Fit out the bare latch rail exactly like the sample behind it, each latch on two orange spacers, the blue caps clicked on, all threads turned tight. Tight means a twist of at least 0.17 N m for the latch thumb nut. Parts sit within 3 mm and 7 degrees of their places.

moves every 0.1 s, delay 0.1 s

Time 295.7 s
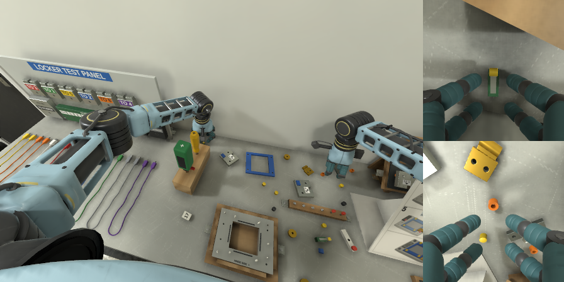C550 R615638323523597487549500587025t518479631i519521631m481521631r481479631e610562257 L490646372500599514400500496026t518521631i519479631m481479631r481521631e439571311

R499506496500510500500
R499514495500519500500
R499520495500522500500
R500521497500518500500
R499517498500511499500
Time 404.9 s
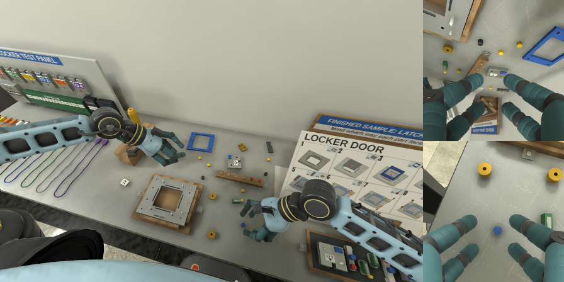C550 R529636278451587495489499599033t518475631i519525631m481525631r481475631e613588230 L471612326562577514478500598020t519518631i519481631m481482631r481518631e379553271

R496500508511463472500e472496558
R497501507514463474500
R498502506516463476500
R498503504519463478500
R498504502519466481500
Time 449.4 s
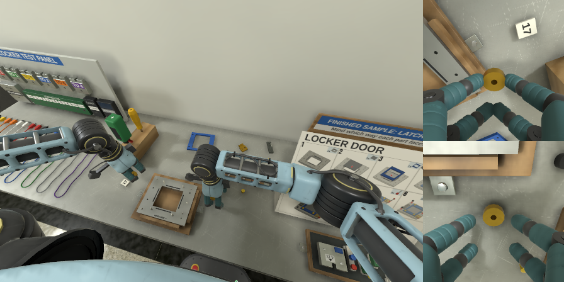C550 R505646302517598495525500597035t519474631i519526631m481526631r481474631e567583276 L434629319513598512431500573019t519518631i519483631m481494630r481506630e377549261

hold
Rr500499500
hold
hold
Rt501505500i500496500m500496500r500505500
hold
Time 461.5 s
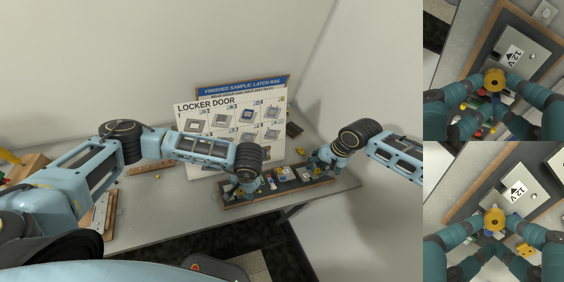C550 R601634325509598515415500553018t519484630i519519631m481507631r481495631e618562246 L528637306513598512432500574019t518518631i519484631m481494630r481506630e445577309

R497503496
R498505498
R499505499
R499504499
hold
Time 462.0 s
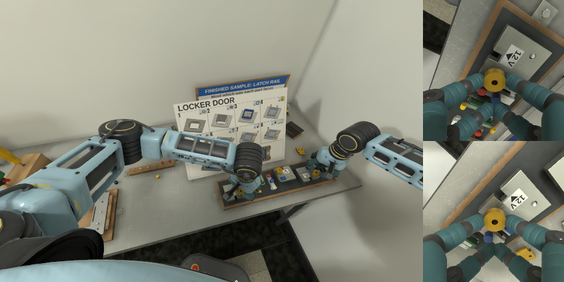C550 R600636324509599515415500553018t519484630i519519631m481507631r481495631e618562245 L528637306513598512432500574019t518518631i519484631m481494630r481506630e445577309

hold
hold
R501500497500521500500i500486494m500487493r500514493 L500500496500522500500t500492497i500513495m500510495r500490495
R503500494500542500500t500507498i500484494m500485493r500515492 L501500494500545500500t500491497i500514494m500511494r500489494
R503499492500558500500 L501500492500562500500
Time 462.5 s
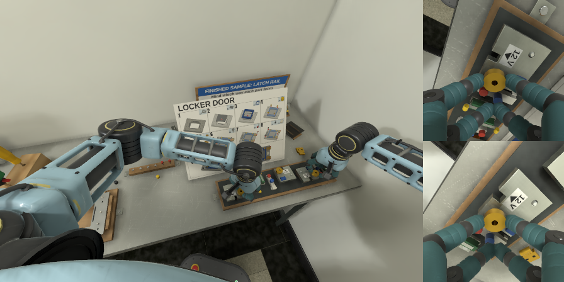C550 R600636324510599514422500563018t519484630i519519630m481506631r481495631e618563245 L528637305514599510442500581018t518518631i519484631m481494630r481506630e445577309

R503499491500563500500r500516492 L500500491500567499500
R501499490500565499500e493504511 L498500490500568499500
R499499490500565499500e493503511 L497500490500569499500
R498499490500565499500e493503511 L495500491500569500500
R496499490500565500500e493504510 L494500492500569500500
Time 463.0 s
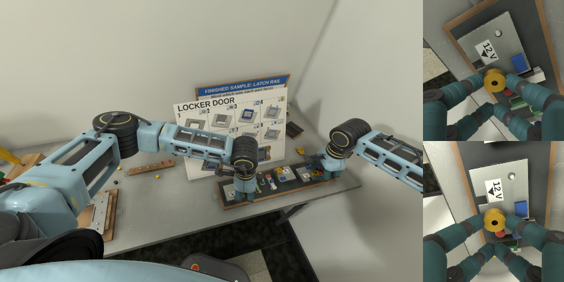C550 R602636320517599500503500600018t519484631i519519630m481507631r481496631e615564248 L529637301516599494534500594018t518518631i519484630m481494629r481506629e444572310

R495500491500565500500 L492500494500569500500
R493499492500565500500 L491500495499566499500
R492499494500565499500 L493500497499547499500
R491499495500561499500 L496500498500526499500
R493500497500544499500
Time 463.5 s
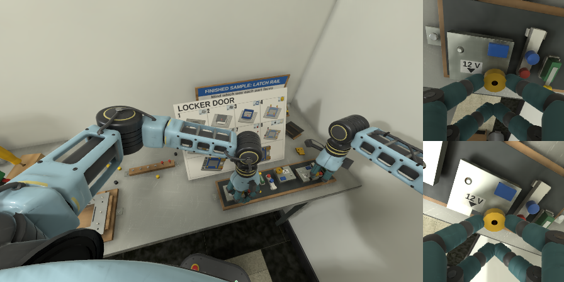C550 R599637317510599486583500556018t519484631i519518630m481507631r481496631e613567251 L526637299506598483594500534018t518518631i519484630m481494629r481506629e447569311

R495499498500524500500 L498500499500503500500
hold
hold
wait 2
R500499499t500504499i500492498m500492497r500508497 L500498499t500495499i500507498m500506498r500494498
R499499498498500499500t500499500i500499500m500499500r500499500 L499497498499500500500t500499500i500499500m500501500r500501500
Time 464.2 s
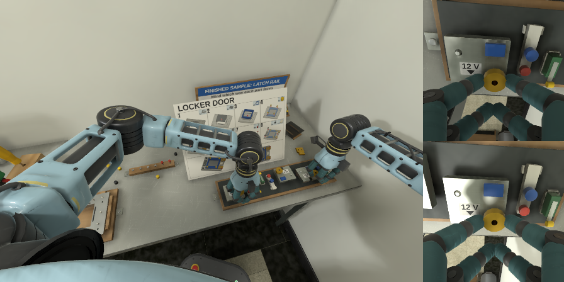C550 R598637316505599484596500529018t519484631i519518630m481507631r481496631e612568252 L526637299505598483596500530018t518518631i519484630m481494629r481506629e447569311

R491498497491500497500t500498500i500502500m500502500r500498500 L492496497491500497500t500502500i500498500m500498500r500502500
R484498495483500495500t500496500i500504500m500504500r500496500e478499529 L484496495484500495500t500504500i500496500m500496500r500504500
R485498485485500495500t500492500i500509500m500514499r500487499 L485498485485500495500t500506499i500494500m500487500r500512500
R493497477t500495500i500507499m500514499r500484499 L493498477t500504499i500496500m500486501r500514501
R516498482t500498500i500502499m500511500 L515499482496500499500m500488501
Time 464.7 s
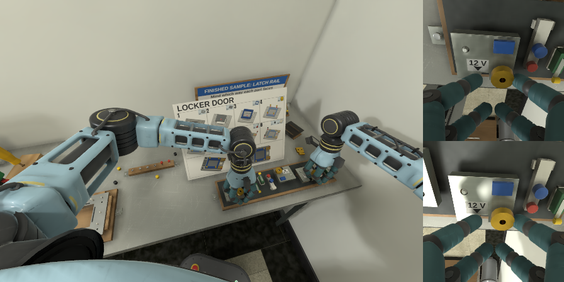C550 R595636314509595471596500529034t519479631i519529631m481512631r481490632e608568257 L523636297509595471596500530033t519529632i519480631m481489630r481511630e441571310

R534498497m500506500 L534499497t500497499i500499500
R530499516499500500500i500496500r500497500 L530500515t500496500r500503500
R512500528i500493500 L513500528t500495500r500502500
R497499534i500493500 L497499535m500499500
R487496534 L488498535i500501500
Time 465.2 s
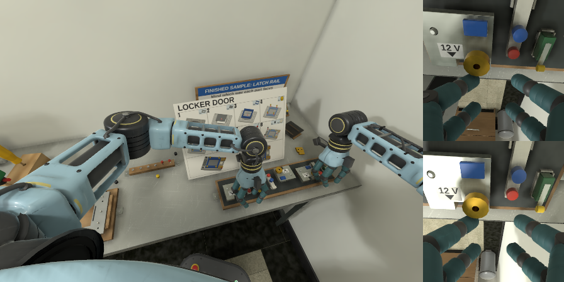C550 R603636315509594467596501529036t518476631i519529631m481523631r481477631e607568259 L531636298509594467596501529033t519526631i519476631m481478631r481522631e450572311

R473497524t501508499 L473498526i500509499
R463500507t501512498 L463500507i500513498
R471501485 L471501483i500507499
R488499468t500501500e522499479 L488500467i500502500
R501498461t500498500 L501499460i500499500
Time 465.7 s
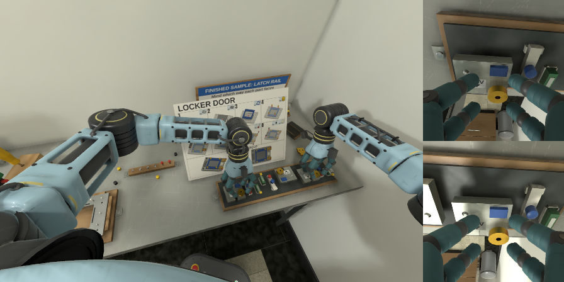C550 R594636320511594467595500530029t519478631i519524631m481523631r481477631e602568263 L522635303510594467595500530030t519523631i519478631m481477631r481523631e441571309

R509500462i500498500 L508500463
R523500475i500489499 L523501474t499492500
R535498494i500487499 L534500494t499489499
R527499516i500495500 L527499516t500496500
R511501529i500499500 L511500530t500499500
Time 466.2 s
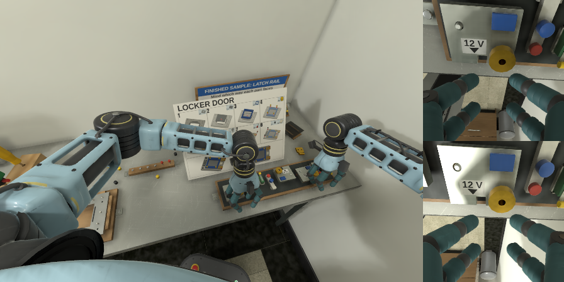C550 R600636311510594468596499530031t519477631i519524631m481523631r481477631e611568256 L528636294509594468596500529030t519523631i519477631m481477631r481523631e447573311

R497500535i500501500 L498499536t500501500
R489497534 L489498534
R474497523t501508499i500501500 L474498523t500501500i500510498
R463499505t501512498 L463500505i500513498
R471500484 L471501483i500506499
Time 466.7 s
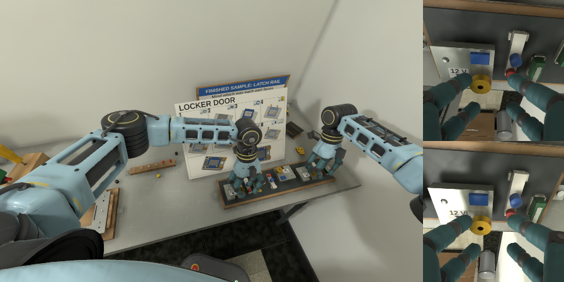C550 R601635323510594467595500530033t518473631i519523631m481523631r481477631e601568266 L528635306510594467595501530034t519523631i519472632m481477631r481523631e449572311

R488499469t500501500e521501480 L488500468i500501500
R501499461t500499501e525498476 L501499462500500500500
R509500462t500498501 L509500463
R523500474t500499500i500489499 L523501473t499492499
R535498493i500487498 L534500492t499489498
